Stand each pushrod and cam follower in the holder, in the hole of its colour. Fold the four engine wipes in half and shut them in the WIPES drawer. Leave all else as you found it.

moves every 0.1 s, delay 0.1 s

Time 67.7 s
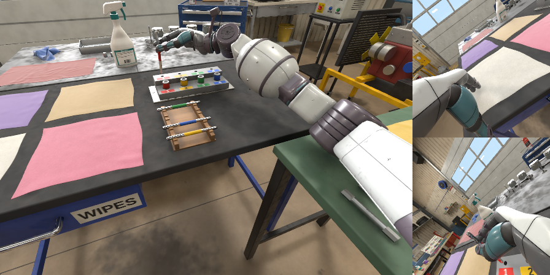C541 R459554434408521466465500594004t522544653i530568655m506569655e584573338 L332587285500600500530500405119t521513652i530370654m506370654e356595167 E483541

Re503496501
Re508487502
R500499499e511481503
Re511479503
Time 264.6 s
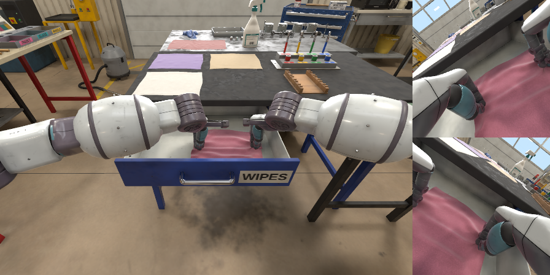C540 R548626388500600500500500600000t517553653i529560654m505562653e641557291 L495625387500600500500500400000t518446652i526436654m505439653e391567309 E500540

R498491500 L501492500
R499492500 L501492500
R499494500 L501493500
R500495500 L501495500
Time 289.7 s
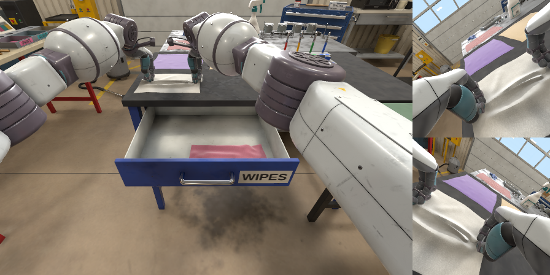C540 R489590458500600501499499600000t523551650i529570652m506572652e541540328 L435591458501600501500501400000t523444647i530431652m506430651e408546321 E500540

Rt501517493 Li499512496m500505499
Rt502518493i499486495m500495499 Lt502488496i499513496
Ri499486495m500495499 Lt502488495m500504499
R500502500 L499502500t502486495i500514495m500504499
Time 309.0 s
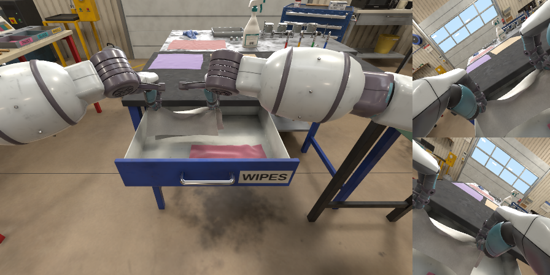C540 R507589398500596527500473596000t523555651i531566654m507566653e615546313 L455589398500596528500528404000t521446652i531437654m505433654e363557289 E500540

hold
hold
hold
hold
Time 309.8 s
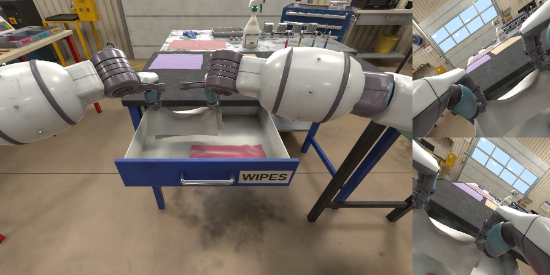C540 R507589398500596527500473596000t523555651i531566654m507566653e615546313 L455589398500596528500528404000t521446652i531437654m505433654e363557289 E500540

hold
hold
hold
hold
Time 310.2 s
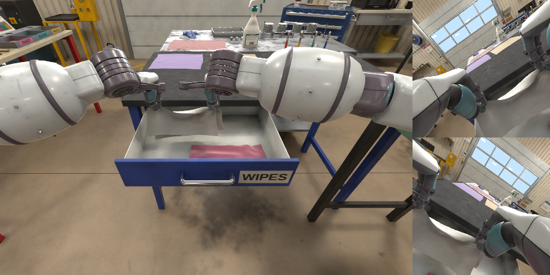C540 R507589398500596527500473596000t523555651i531566654m507566653e615546313 L455589398500596528500528404000t521446652i531437654m505433654e363557289 E500540

hold
hold
hold
hold
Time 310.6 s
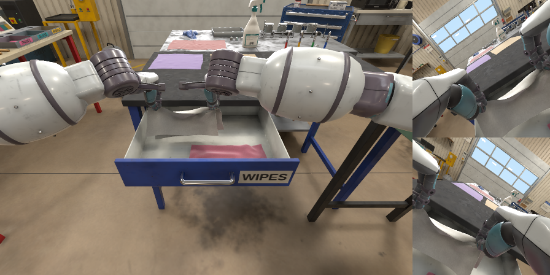C540 R507589398500596527500473596000t523555651i531566654m507566653e615546313 L455589398500596528500528404000t521446652i531437654m505433654e363557289 E500540

hold
hold
hold
hold
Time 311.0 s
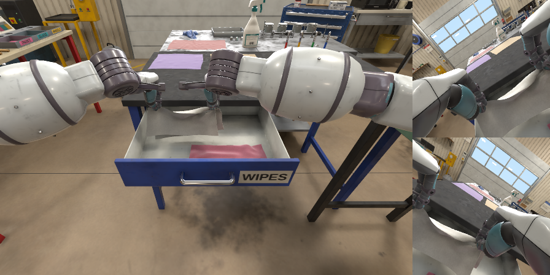C540 R507589398500596527500473596000t523555651i531566654m507566653e615546313 L455589398500596528500528404000t521446652i531437654m505433654e363557289 E500540

hold
hold
hold
hold
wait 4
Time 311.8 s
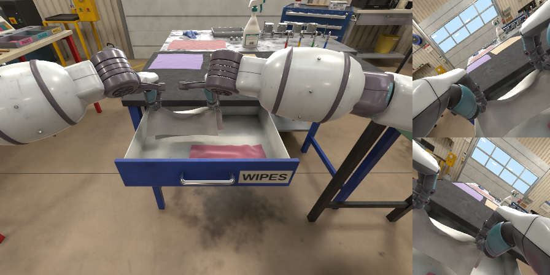C540 R507589398500596527500473596000t523555651i531566654m507566653e615546313 L455589398500596528500528404000t521446652i531437654m505433654e363557289 E500540

hold
hold
hold
hold
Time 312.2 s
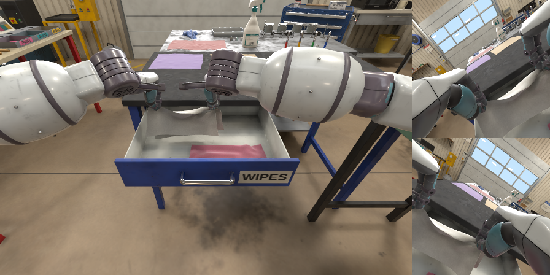C540 R507589398500596527500473596000t523555651i531566654m507566653e615546313 L455589398500596528500528404000t521446652i531437654m505433654e363557289 E500540

hold
hold
hold
hold
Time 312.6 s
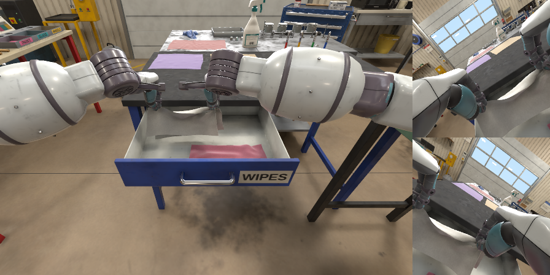C540 R507589398500596527500473596000t523555651i531566654m507566653e615546313 L455589398500596528500528404000t521446652i531437654m505433654e363557289 E500540

hold
hold
hold
hold
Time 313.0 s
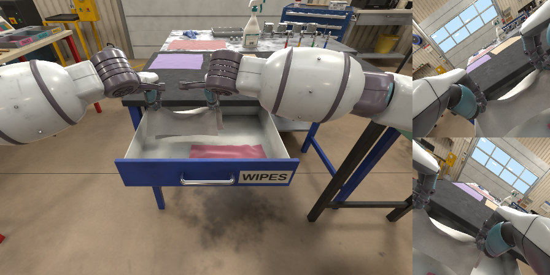C540 R507589398500596527500473596000t523555651i531566654m507566653e615546313 L455589398500596528500528404000t521446652i531437654m505433654e363557289 E500540

hold
hold
hold
hold
hold
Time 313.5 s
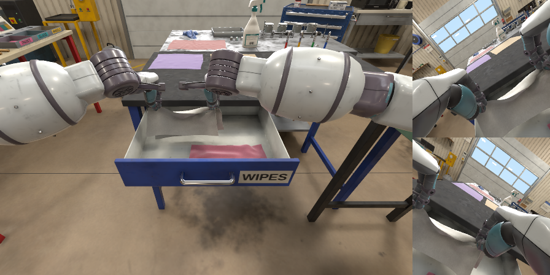C540 R507589398500596527500473596000t523555651i531566654m507566653e615546313 L455589398500596528500528404000t521446652i531437654m505433654e363557289 E500540

hold
hold
hold
hold
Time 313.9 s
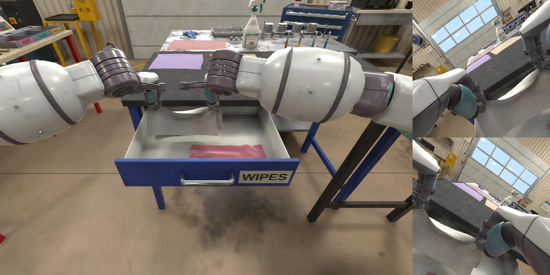C540 R507589398500596527500473596000t523555651i531566654m507566653e615546313 L455589398500596528500528404000t521446652i531437654m505433654e363557289 E500540

hold
hold
hold
hold
hold
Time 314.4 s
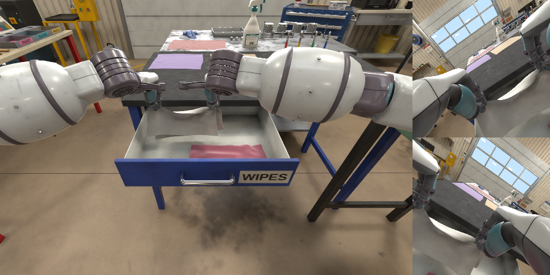C540 R507589398500596527500473596000t523555651i531566654m507566653e615546313 L455589398500596528500528404000t521446652i531437654m505433654e363557289 E500540

hold
hold
hold
hold
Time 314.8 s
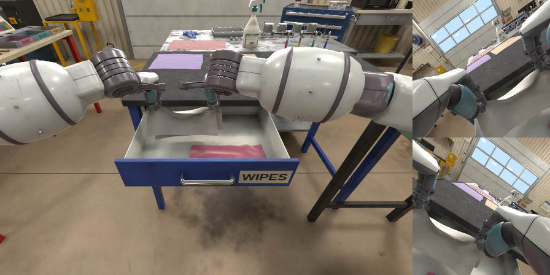C540 R507589398500596527500473596000t523555651i531566654m507566653e615546313 L455589398500596528500528404000t521446652i531437654m505433654e363557289 E500540

hold
hold
hold
hold
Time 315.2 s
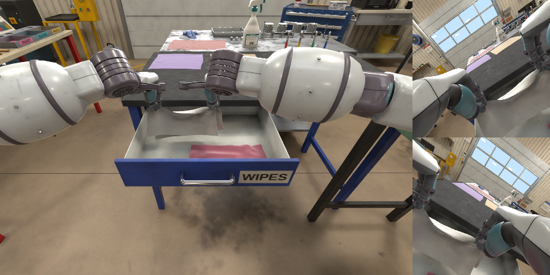C540 R507589398500596527500473596000t523555651i531566654m507566653e615546313 L455589398500596528500528404000t521446652i531437654m505433654e363557289 E500540

hold
hold
hold
hold
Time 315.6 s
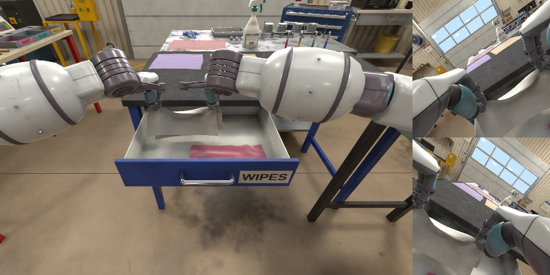C540 R507589398500596527500473596000t523555651i531566654m507566653e615546313 L455589398500596528500528404000t521446652i531437654m505433654e363557289 E500540

hold
hold
hold
hold
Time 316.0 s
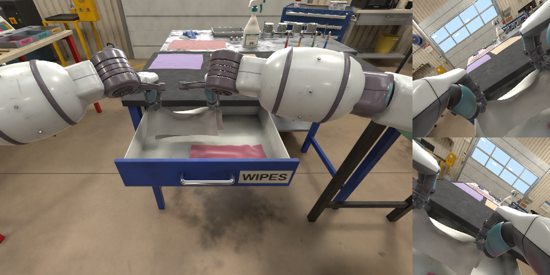C540 R507589398500596527500473596000t523555651i531566654m507566653e615546313 L455589398500596528500528404000t521446652i531437654m505433654e363557289 E500540

hold
hold
hold
hold
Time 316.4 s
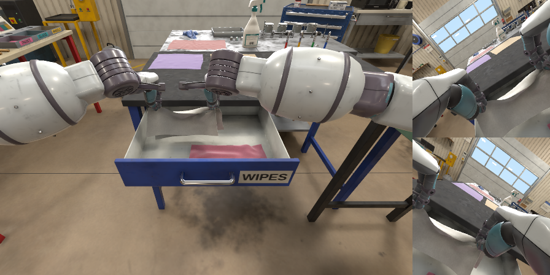C540 R507589398500596527500473596000t523555651i531566654m507566653e615546313 L455589398500596528500528404000t521446652i531437654m505433654e363557289 E500540

hold
hold
hold
hold
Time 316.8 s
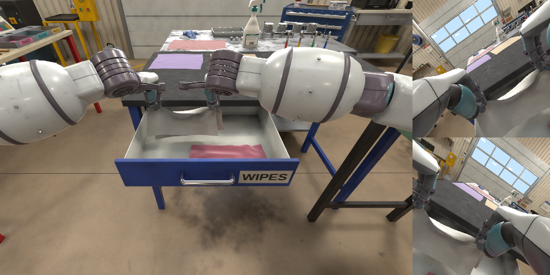C540 R507589398500596527500473596000t523555651i531566654m507566653e615546313 L455589398500596528500528404000t521446652i531437654m505433654e363557289 E500540

hold
hold
hold
hold
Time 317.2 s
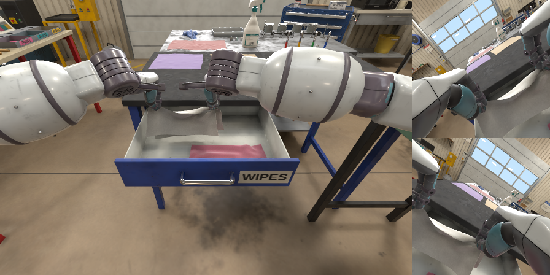C540 R507589398500596527500473596000t523555651i531566654m507566653e615546313 L455589398500596528500528404000t521446652i531437654m505433654e363557289 E500540

hold
hold
hold
hold
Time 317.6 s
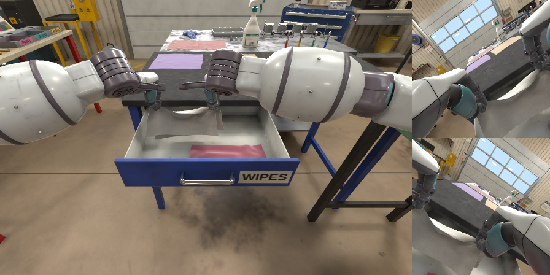C540 R507589398500596527500473596000t523555651i531566654m507566653e615546313 L455589398500596528500528404000t521446652i531437654m505433653e363557289 E500540

hold
hold
R500500498499500500500 L500500498499500500500
R500500494498500500500 L500500494498500500500
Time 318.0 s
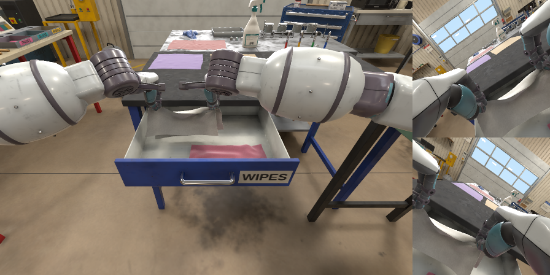C540 R507589398500596527500473596000t523555651i531566654m507566653e615546313 L455589398500596527500527404000t521446652i531437654m505433653e363557289 E500540

R500500487495500500500 L500500487495500500500e497493498
R500499480492500500500 L499499480492500500500
R499499476490500500500 L499498476490499500500
R500500474489500499500e503493499 L499499474489500500500
